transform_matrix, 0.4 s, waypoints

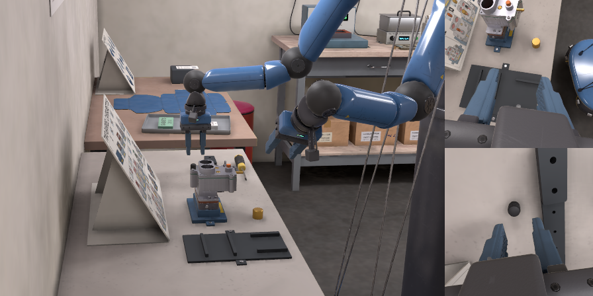R 507 -441 70, -1 1 -100, -95 32 1, 34. L 561 164 255, 0 -71 -71, -93 26 -26, 50. Base. Camera 1401 1511 746, -43 -85 -30, -89 45 2
right matrix: -0.322 -0.947 -0.005 0.507 -0.947 0.322 0.011 -0.441 -0.009 0.009 -1.000 0.070; gripper: 0.034
left matrix: -0.367 -0.930 0.000 0.561 -0.658 0.260 -0.706 0.164 0.657 -0.259 -0.708 0.255; gripper: 0.050
base: 0.000 0.000 0.000

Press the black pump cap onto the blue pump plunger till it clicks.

right matrix: -0.326 -0.945 -0.007 0.508 -0.945 0.326 0.003 -0.451 0.000 0.007 -1.000 0.068
left matrix: -0.366 -0.931 0.003 0.560 -0.661 0.257 -0.705 0.165 0.655 -0.260 -0.710 0.255
